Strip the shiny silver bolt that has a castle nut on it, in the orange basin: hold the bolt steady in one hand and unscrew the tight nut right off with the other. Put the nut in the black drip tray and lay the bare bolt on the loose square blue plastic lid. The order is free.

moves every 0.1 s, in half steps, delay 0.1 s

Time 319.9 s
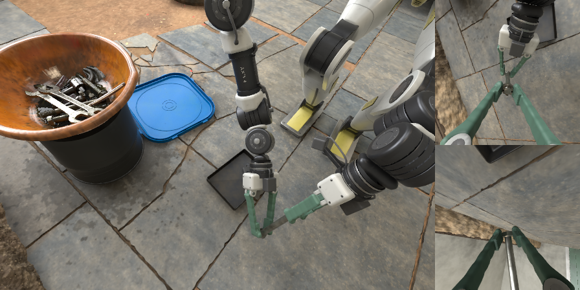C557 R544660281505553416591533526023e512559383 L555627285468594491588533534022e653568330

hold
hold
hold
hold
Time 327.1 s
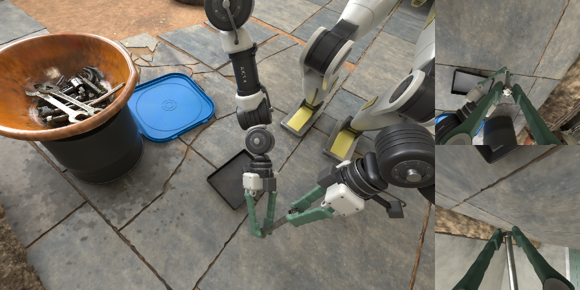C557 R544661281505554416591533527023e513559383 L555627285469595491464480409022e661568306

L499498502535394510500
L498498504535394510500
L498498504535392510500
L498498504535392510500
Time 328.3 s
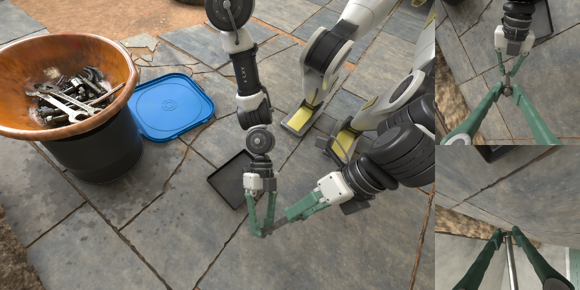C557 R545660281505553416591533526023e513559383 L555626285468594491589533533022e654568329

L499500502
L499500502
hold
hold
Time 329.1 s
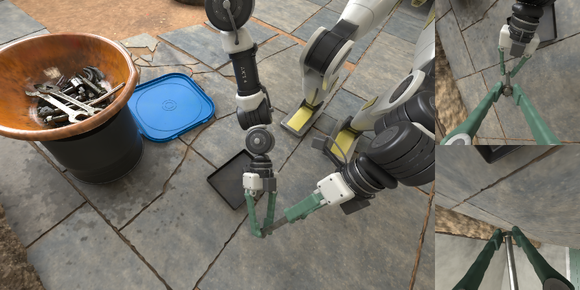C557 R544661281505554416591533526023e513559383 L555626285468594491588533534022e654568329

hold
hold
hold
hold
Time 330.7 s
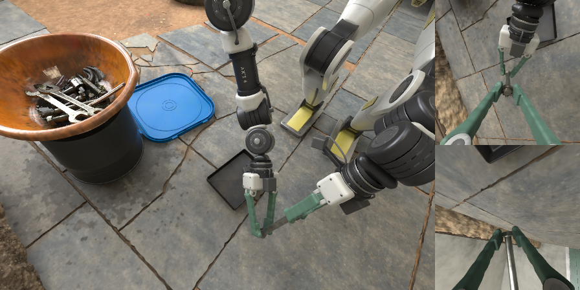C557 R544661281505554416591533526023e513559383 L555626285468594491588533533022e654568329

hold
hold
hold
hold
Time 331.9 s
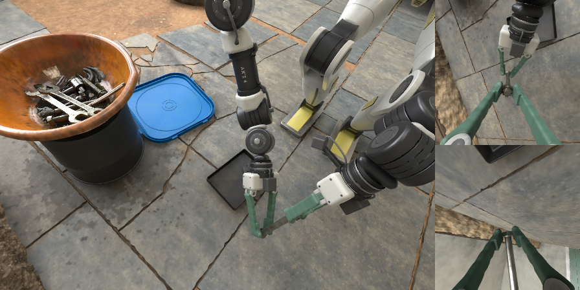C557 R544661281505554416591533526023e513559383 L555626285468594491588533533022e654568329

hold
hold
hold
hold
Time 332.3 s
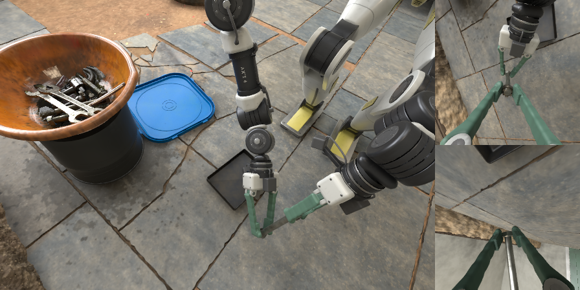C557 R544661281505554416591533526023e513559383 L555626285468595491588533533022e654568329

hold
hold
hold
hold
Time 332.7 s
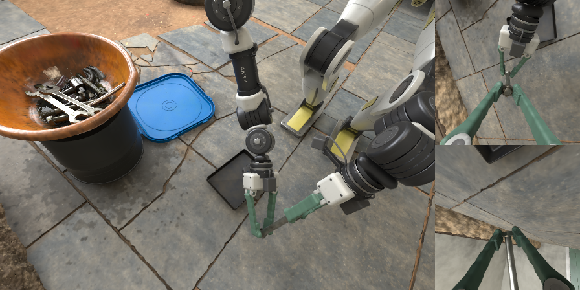C557 R544661281505554416591533526023e513559383 L555626285468595491588533533022e654568329

hold
hold
hold
hold
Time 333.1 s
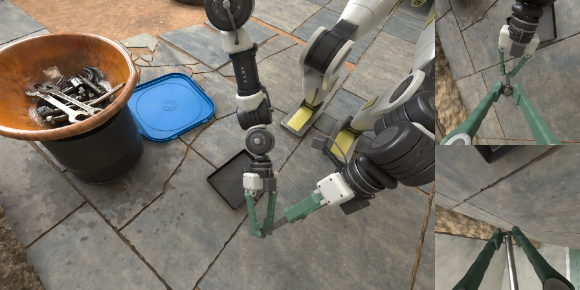C557 R544661281505554416591533526023e513559383 L555626285468595491588533533022e654568329

hold
hold
hold
hold
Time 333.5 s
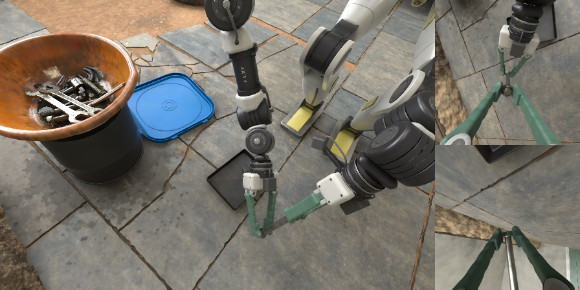C557 R544661281505554416591533526023e513559383 L555626285468595491588533533022e654568329

hold
hold
hold
hold
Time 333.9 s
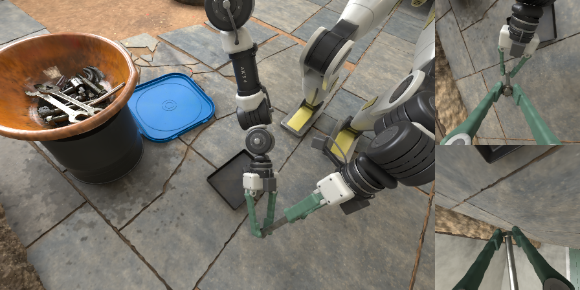C557 R544661281505554416591533526023e513559383 L555626285468595491588533533022e654568329

L500500500500500500518
hold
hold
hold
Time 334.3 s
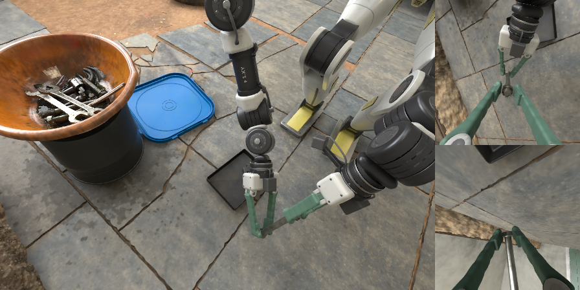C557 R544661281505554416591533526023e513559383 L555626285468594491588533533040e654568329

L500500500500502500500
L500500500492526498500
L500500500480558494500
L500498500471586491500
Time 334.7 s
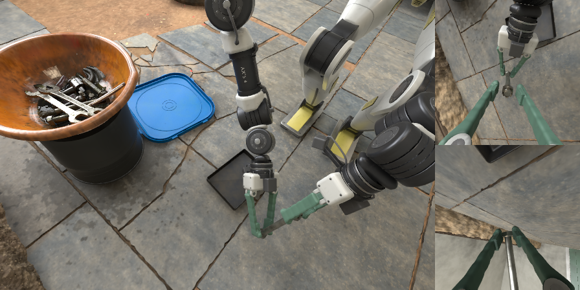C557 R544661281505554416591533526023e513559383 L555626285468595492592533520040e655568326

L500498500466600491500
L500500500466606491500
L500500500466606491500
L500500500466606491500
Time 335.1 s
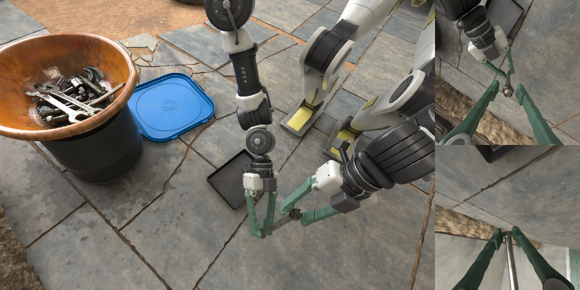C557 R544661281505554416591533526023e513559383 L555626285469595491586524455040e659569320

L500500500466608491500
L500500500466608491500
L499500502466606491500
L500500500466606491500e497496455
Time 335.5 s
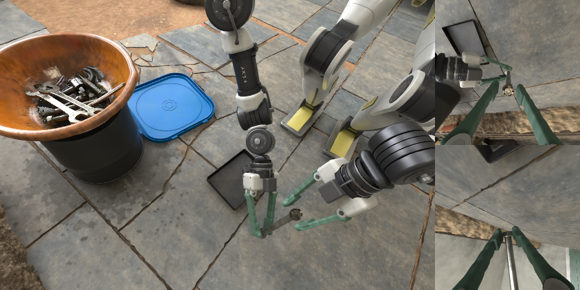C557 R544661281505554416591533526023e513559383 L555626285468594491517497402040e661569311

L500500500465606488500
L500500500465606488500
L499500502466608491500
L500500500466608491500
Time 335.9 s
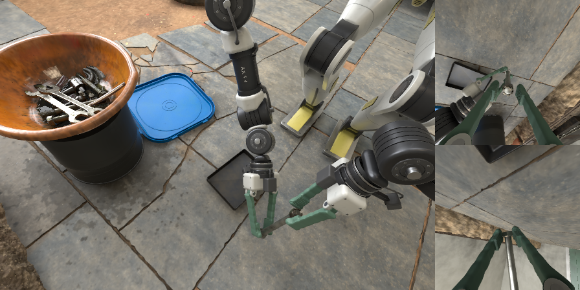C557 R544661281505554416591533526023e513559383 L555626285469595491443473423040e660567298

L500500500467606489500
L499500502467606489500
L499500502467606489500
L500500500466606491500
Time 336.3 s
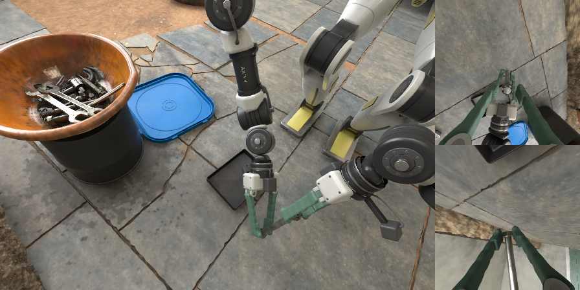C557 R544661281505554416591533526023e513559383 L555626286468594491405468495040e656562281

L498500499466606491500
L500500500467606489500
L500500500465608488500
L500502500465608490500
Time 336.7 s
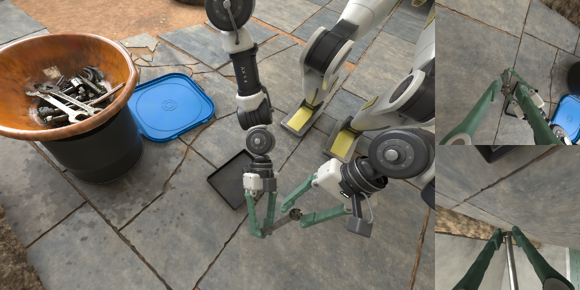C557 R544661281505554416591533526023e513559383 L555626286469595491431484570040e651552264

L500500500466606491500
L500500500469598490500
L500500500473584490500e475468466
L500500500483554493500
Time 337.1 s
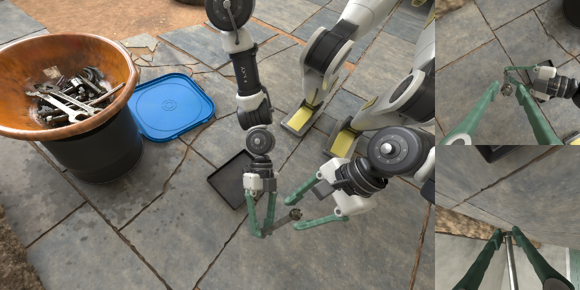C557 R544661281505554416591533526023e513559383 L555626285469594491498509600040e645543253

L500498500495522497500
L499500502500504500500
hold
L500500500
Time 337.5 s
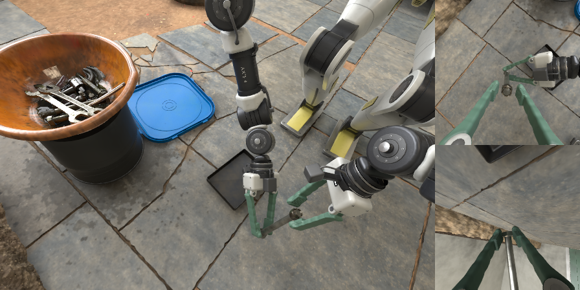C557 R544661281505554416591533526023e513559383 L555626285469595491515514598040e644542253

hold
hold
hold
hold
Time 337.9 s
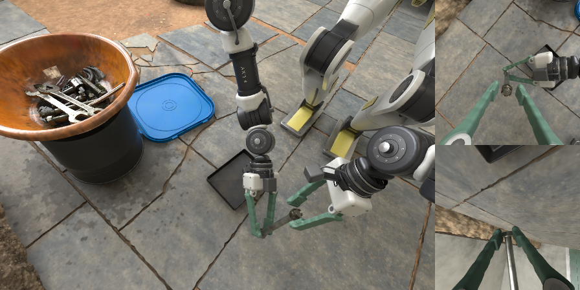C557 R544661281505554416591533526023e513559383 L555626285469595491514514598040e644542252

hold
L500500500500500500460
hold
L502500501
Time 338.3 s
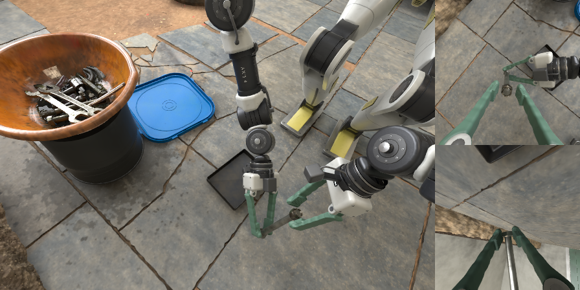C557 R544661281505554416591533526023e513559383 L555626285469595491514514598035e644542252

hold
hold
hold
hold
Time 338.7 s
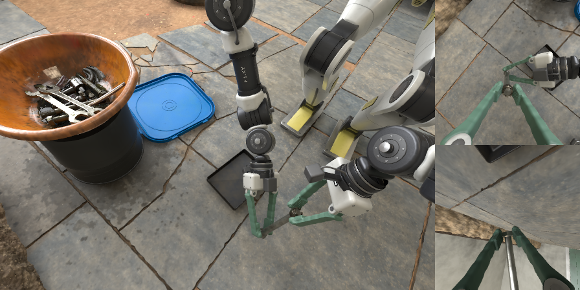C557 R544661281505554416591533526023e513559383 L555626285469595491514514598022e644542252

hold
L500500500502496501500
L500500500510470503500
L500500500520438504500
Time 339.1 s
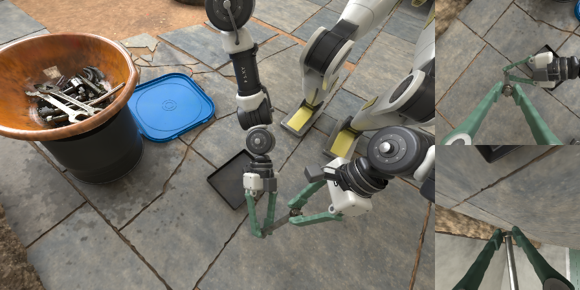C557 R544661281505554416591533526023e513559383 L555626285468595492511512599022e645543253

L501500503528414506500
L502500501534400509500
L502500501535394510500
L500500500535392510500
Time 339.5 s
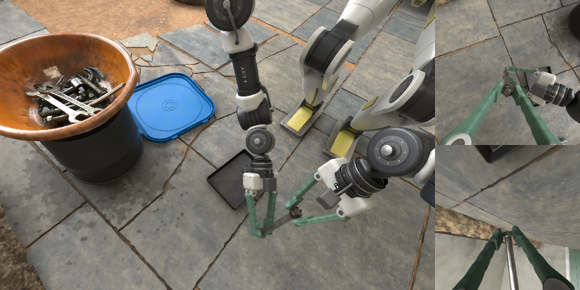C557 R544661281505554416591533526023e513559383 L555626285468595492448490585022e651552263

L500500500535392510500
L500500500536392508500
L500500500536392508500
L499500502535392510500
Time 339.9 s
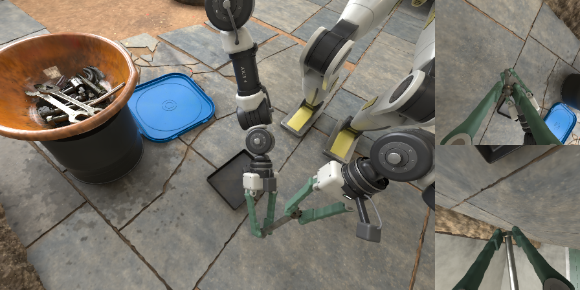C557 R544660281505554416591533526023e513559383 L555626285468595492406470518022e656561279

L500500500534392509500
L500498500535392507500
L500500500536392508500
L501500503535392510500
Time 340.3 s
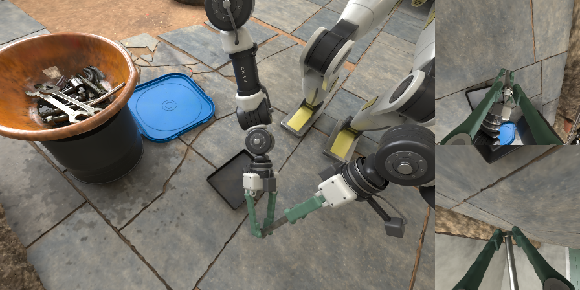C557 R544660281505554416591532527023e512559383 L555626285469595492426470439022e660567297

L502500501535394510500
L499498502536394508500
L499500502536392508500
L499500502535392510500
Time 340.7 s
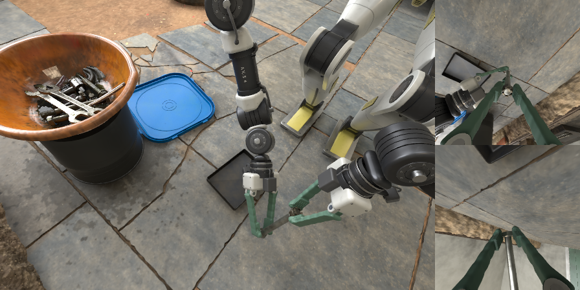C557 R544660281505554416591533526023e513559383 L555626285469595492495489401022e661568310

L500500500535392510500
L499498502535392510500
L499498502536394508500
L499500502536394508500
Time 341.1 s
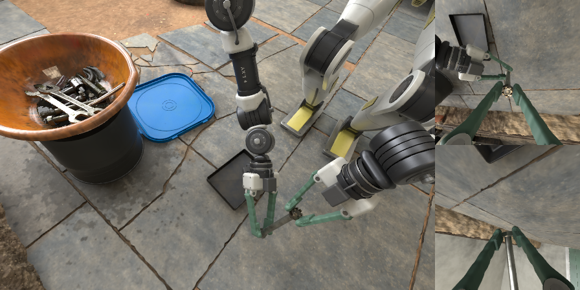C557 R544661281505554416591533526023e513559383 L555626285468594491567516428022e661569319

L498500499535392510500
L498500499535394510500
L499500502532402508500
L499500502527416505500
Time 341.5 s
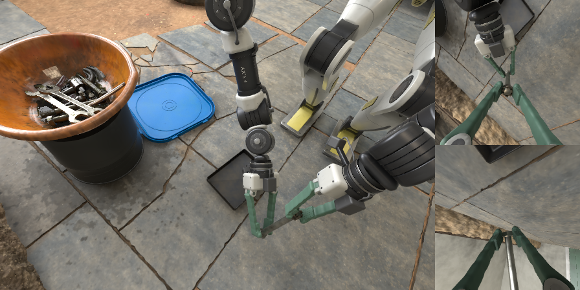C557 R544661281505554416591533526023e513559383 L555626285468594492595531492022e657568325

L499500502517448502500
hold
L500500500
hold
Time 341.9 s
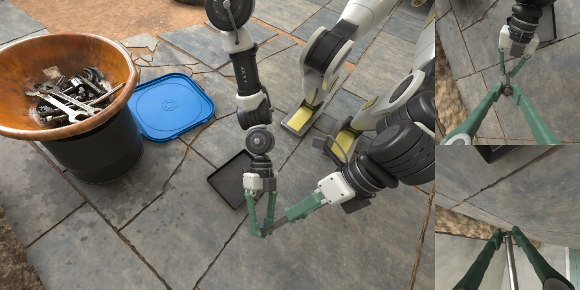C557 R544661281505554416591533526023e513559383 L555626286468594491588533534022e655568328

hold
hold
hold
hold
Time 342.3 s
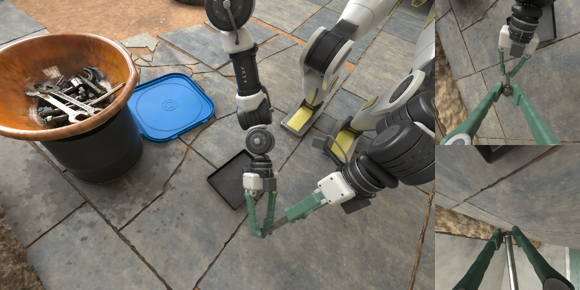C557 R544661281505554416591533526023e513559383 L555626285468594491588533533022e655568328

hold
L502500501500500500518
hold
L500500500501500498500
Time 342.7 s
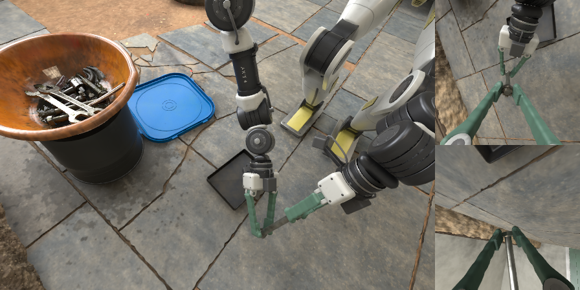C557 R544660281505554416591533526023e513559383 L555626286468594491588533533022e655568328

hold
hold
hold
L500500500497510501500
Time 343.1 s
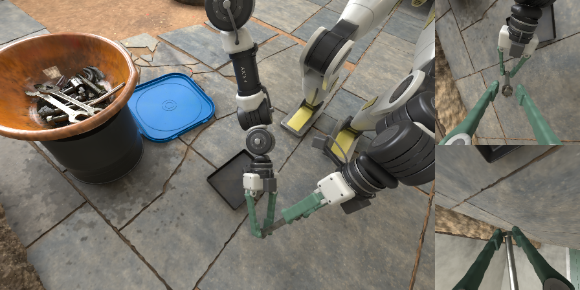C557 R544661281505554416591533526023e513559383 L555626286469595491589532533040e654568328

L500500500488538498500
L500500500476570494500
L500500500469592490500
L500500500466602491500
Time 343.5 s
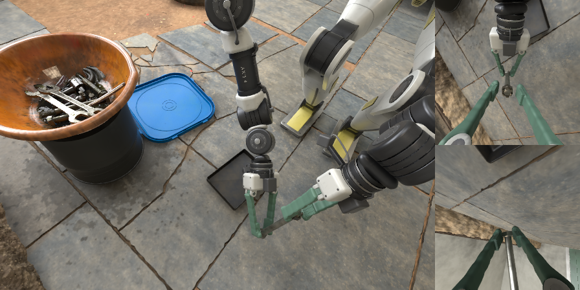C557 R544661281505554416591533526023e513559383 L555626285469595491595531496040e658568323

L500498500466606491500
L500498500466608491500
L500500500466608491500
L499500502466606491500
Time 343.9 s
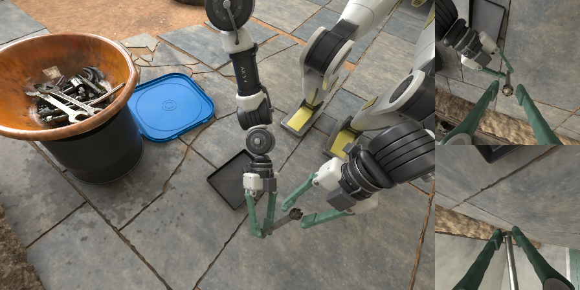C557 R544661281505554416591533526023e513559383 L555626285469595491563514424040e661569316

L500500500466606491500
L500500500466608491500
L500500500466608491500
L499500502465606490500
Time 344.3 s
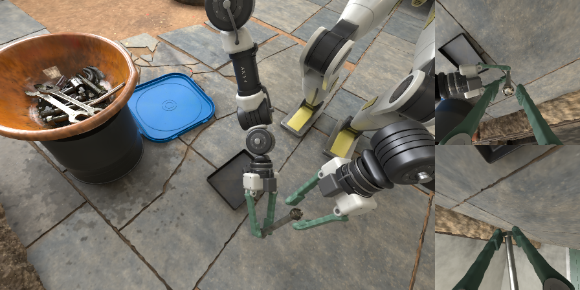C557 R544661281505554416591533526023e513559383 L555626285468594491490487401040e662568308

L500500500465606490500e487492439
L500500500467606489500
L499500502467606489500
L499500502467606489500
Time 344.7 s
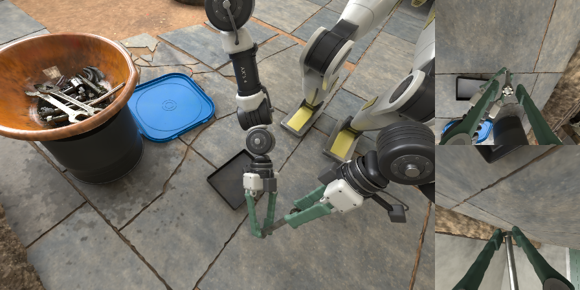C557 R544661281505554416591533526023e513559383 L555626285469594491423469444040e659566293

L500500500465606490500
L498502499466608491500
L500502500467608489500
L500500500467606489500
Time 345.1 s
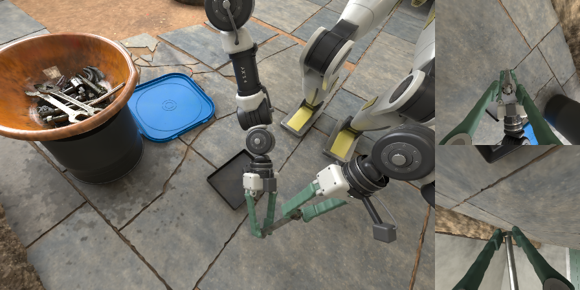C557 R544661281505554416591533526023e513559383 L555626285468594491406469514040e657561278

L500500500465606488500
L500500500465606490500
L500500500466606491500
L500500500469604490500
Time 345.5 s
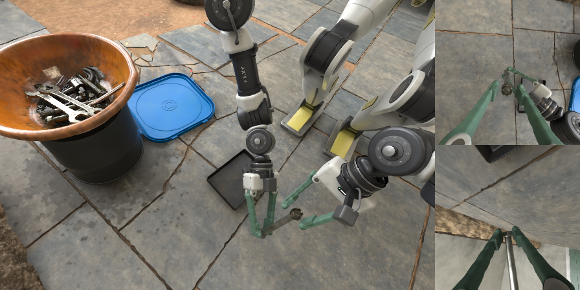C557 R544661281505554416591533526023e513559383 L555626285468594490452493588040e649549259

L498500499471594491500
L500500500477576492500
L499498502487542495500
hold
